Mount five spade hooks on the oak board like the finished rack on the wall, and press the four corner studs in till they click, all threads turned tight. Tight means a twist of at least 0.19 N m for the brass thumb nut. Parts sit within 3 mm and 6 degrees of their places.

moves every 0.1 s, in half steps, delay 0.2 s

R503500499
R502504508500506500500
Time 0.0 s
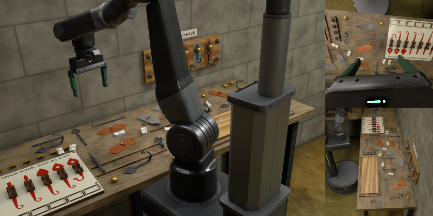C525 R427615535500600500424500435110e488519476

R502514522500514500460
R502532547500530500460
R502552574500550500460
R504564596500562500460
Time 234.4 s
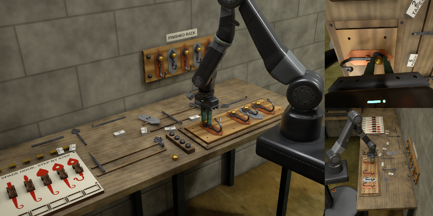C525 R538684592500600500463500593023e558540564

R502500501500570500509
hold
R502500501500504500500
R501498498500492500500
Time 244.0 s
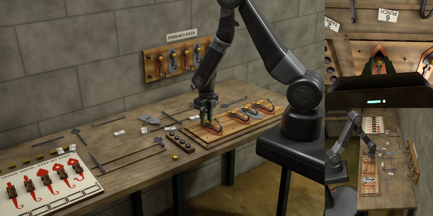C525 R538685592500600500568500573032e558540564

hold
hold
hold
hold
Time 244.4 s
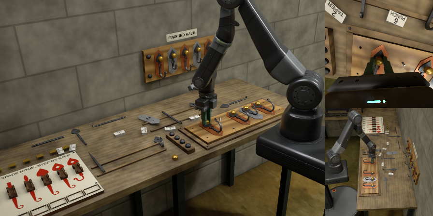C525 R538685592500600500565500576024e558540564

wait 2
R503498499499550502500
R503498499499600502500
R503498499500618500500
R501498498500618500500
R501498498500620500500
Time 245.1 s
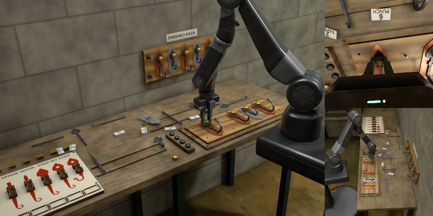C525 R538685592500600500596500528024e558540564

R501498498500620500500
R501498498500620500500
R501498498499620502500
R500498500499620502500
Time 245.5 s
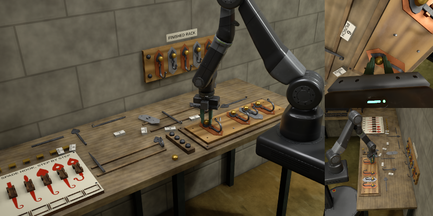C525 R538685592500600500582500442024e558540564

R500498500498620499500
R500498500498620499500
R500498500500620500500
R500498500500620500500
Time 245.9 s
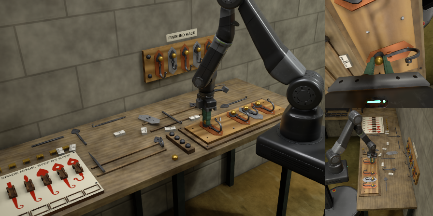C525 R538685592500600500506500400024e558540564

R500498500500620500500
R500498500502620501500
R500498500502618501500
R500500500499618502500
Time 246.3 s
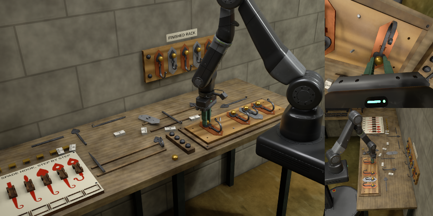C525 R538685592500600500425500433024e558540564

R500500500499620502500
R500500500500620500500
R502500501500620500500
R502500501500620500500
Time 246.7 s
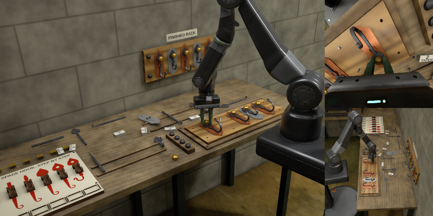C525 R538685592500600500401500516024e558540564

R502500501500620500500
R502500501500620500500
R502500501500620500500
R502500501500620500500
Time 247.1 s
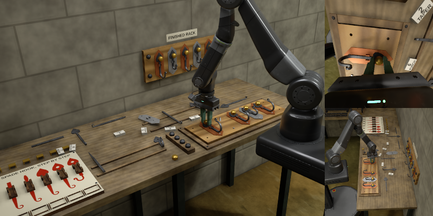C525 R538685592500600500451500587024e558540564

R502500501500612500509
R502500501500570500500
hold
hold
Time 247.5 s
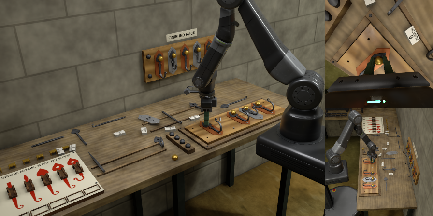C525 R538685592499600500523500597024e558540564

R503498499
R502498496500500500500
R501498498500492500500
R503500499500450500500
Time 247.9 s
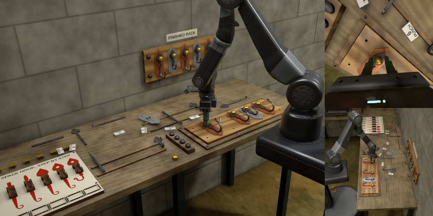C525 R538685592499600500525500597033e558540564

R503498499500406500500
R503498499502384501500
R501498498502380501500
R503500499500380500500
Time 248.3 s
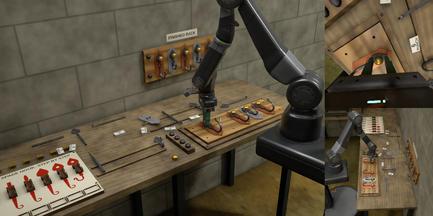C525 R538685592499600500467500594033e558540564

R503500499500380500500
R503498499500380500500
R501498498500380500500
R500498500500380500500
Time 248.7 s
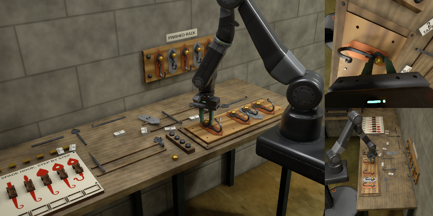C525 R538685592500600500406500533033e558540564

R502500501500380500500
R503498499502382501500
R503498499502382501500
R501498498500380500500
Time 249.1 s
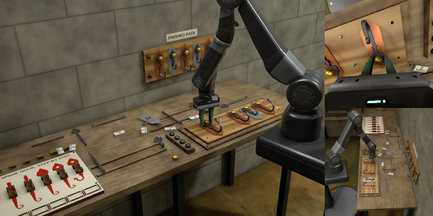C525 R538685592500600500415500447033e558540564

R503500499500380500500
R503500499500380500500
R503498499500380500500
R501498498502380501500
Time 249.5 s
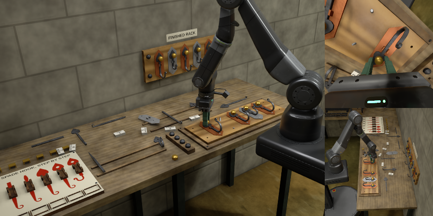C525 R538685592500600500488500401033e558540564

R500498500502380501500
R503498499500380500500
R503500499500380500500
R502500501502380501500
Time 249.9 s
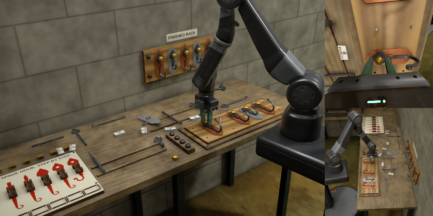C525 R538685592500600500570500429033e558540564

R501498498502380501500
R501498498500380500500
R503498499500380500500
R503500499500382500500
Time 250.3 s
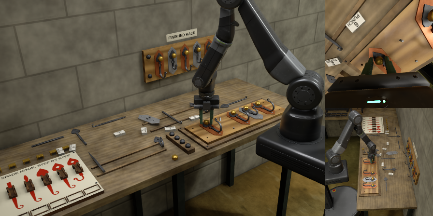C525 R538685592500600500599500511033e558540564

R503498499502390501489
R500498500500430500500
R501498498500474500500
R503500499
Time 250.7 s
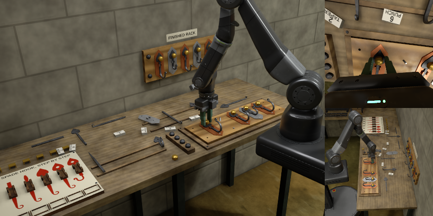C525 R538685592500600500566500575033e558540564

hold
hold
R503500499500550500497
R503500499500600500500
R503500499500618500500
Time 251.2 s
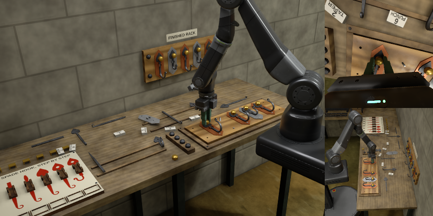C525 R538685592500600500568500573024e558540564

R501500498500620500500
R501500498500620500500
R501500498499620502500
R501500498499620502500
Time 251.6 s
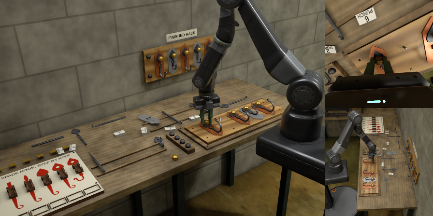C525 R538685592500600500600500495024e558540564

R501500498500620500500
R500500500500620500500
R500500500500620500500
R500500500499620502500
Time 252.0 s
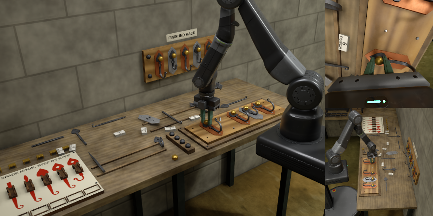C525 R538685592500600500558500419024e558540564

R500500500499620502500
R500500500500620500500
R500500500500620500500
R500500500499620502500
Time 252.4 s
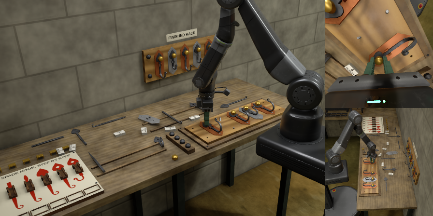C525 R538685592500600500473500404024e558540564

R500500500499620502500
R500500500500620500500
R500500500500620500500
R502500501499620502500
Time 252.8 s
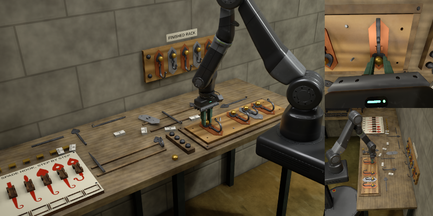C525 R538685592500600500408500461024e557540564

R502500501499620502500
R502500501500620500500
R502500501500620500500
R502500501500620500500
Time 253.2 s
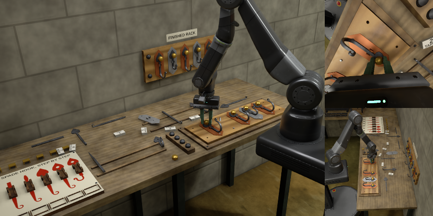C525 R538685592500600500412500548024e557541564

R502500501500620500500
R502500501500620500500
R502500501500612500509
R502500501500570500500
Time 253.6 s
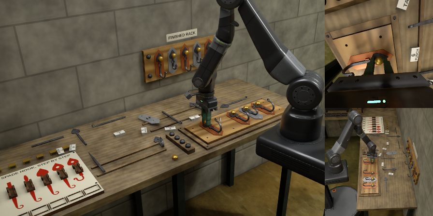C525 R538685592500600500483500599024e557541564

R503500499500526500500
hold
R503500499500492500500
R501498498500452500500
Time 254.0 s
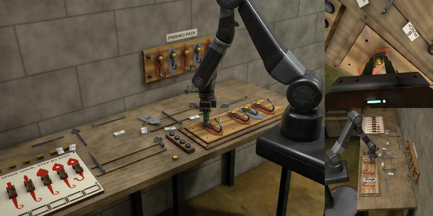C525 R538685592500600500526500597033e557541564

R501498498500410500500
R502498501502390501500
R502498501502386501500
R503498499500386500500
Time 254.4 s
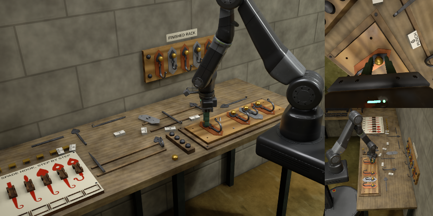C525 R538685592500600500481500598033e557541564

R501500498500388500500
R503500499500388500500
R503498499500386500500
R503498499500386500500
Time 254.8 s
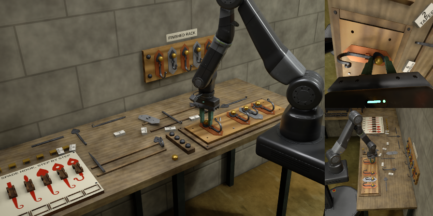C525 R538686592500600500414500551033e557541564

R501498498500388500500
R501500498500388500500
R503498499500386500500
R503498499500386500500
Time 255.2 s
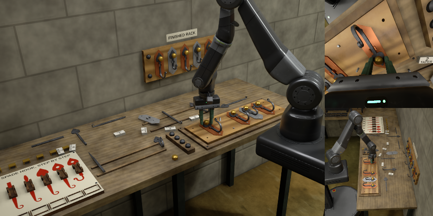C525 R538685592500600500405500469033e557541564

R502498501502388501500
R500500500502388501500
R501500498500394500492
R503498499500434500500
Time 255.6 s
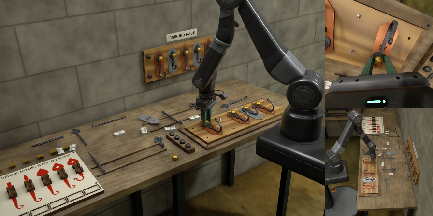C525 R538685592500600500460500408033e557541564

R503498499500476500500
hold
hold
R502500501500502500492
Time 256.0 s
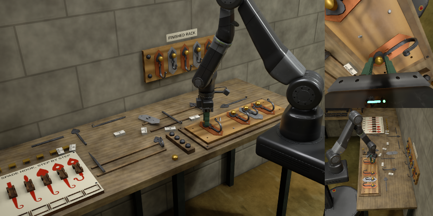C525 R538685592500600500500500400025e557541564

hold
R502498501500500500492
hold
hold
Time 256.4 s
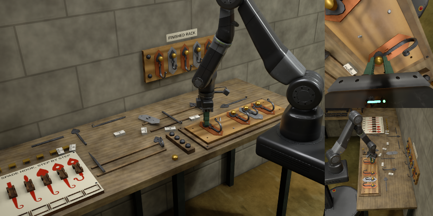C525 R538685592500600500499500400024e557541564

R503500499500546500500
R503500499500594500500
R503500499500610500500
R503500499500606500500
R503500499500580500500
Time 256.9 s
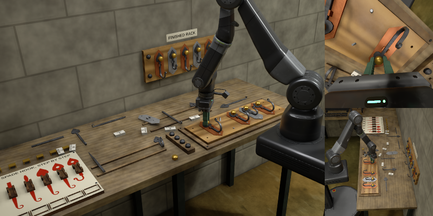C525 R538685592500600500448500415024e557541564

R503500499500554500500
R503500499500540500500
R503500499500536500500
R503500499500536500500
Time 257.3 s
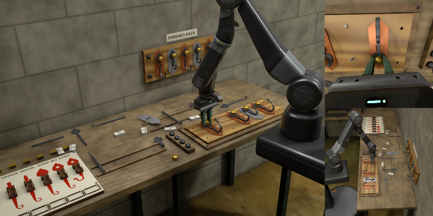C525 R538685592500600500414500448024e557541564

R501500498500538500500
R503498499500488500500
hold
hold
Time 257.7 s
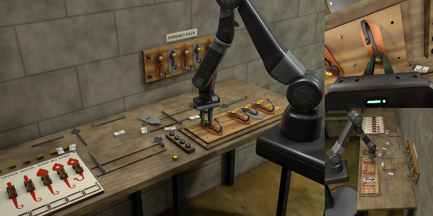C525 R538685592500600500408500461024e557541564

hold
hold
R503498499500532500500
R503498499500562500500
R503498499500574500500
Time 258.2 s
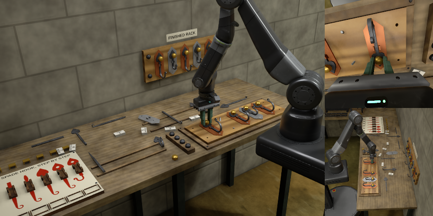C525 R538685592500600500409500458024e557541564

R503498499500572500500
R503498499500558500500
R501498498500544500500
R501498498500536500500
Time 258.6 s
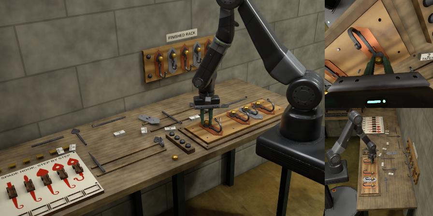C525 R538685592500600500400500510024e557541564

R501498498500534500500
R503498499500534500500
R503498499500536500500
R503498499500536500500
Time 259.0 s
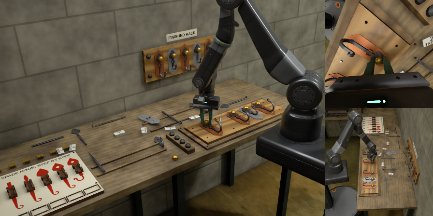C525 R538685592500600500407500537024e557541564

R501498498500536500500
R501498498500534500500
R501498498500534500500
R502498501500526500500
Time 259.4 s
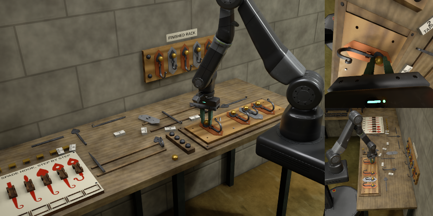C525 R538685592500600500420500560024e557541564

R502498501500516500500
R502498501502512501500
R500498500502512501500
R501498498500512500500
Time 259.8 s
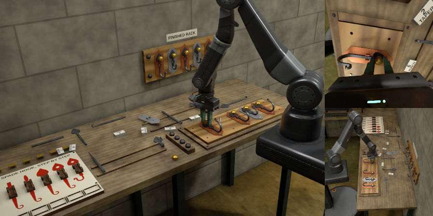C525 R538685592500600500431500573024e557541564

R501498498500512500500
R502498501500522500500
R502498501499532502500
R502498501499536502500
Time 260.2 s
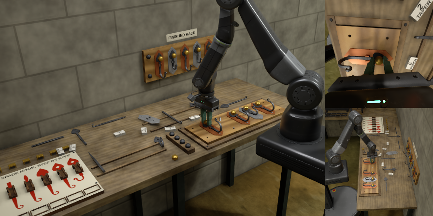C525 R538685592500600500439500579024e557541564

R500498500502536501500
R500498500502536501500
R500498500500536500500
R502498501500528500500
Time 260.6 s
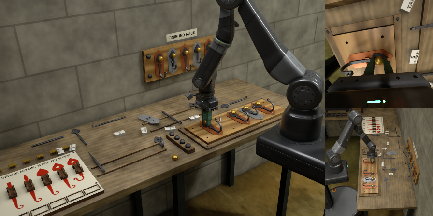C525 R538685592500600500460500592024e557541564

R502498501500518500500
R502498501502514501500
R500498500502514501500
R500498500500514500500
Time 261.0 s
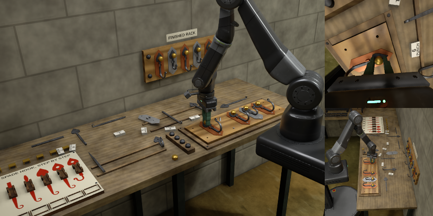C525 R538685592500600500477500597024e557541564

R502498501500514500500
R502498501500522500500
R502498501502532501500
R500498500502536501500
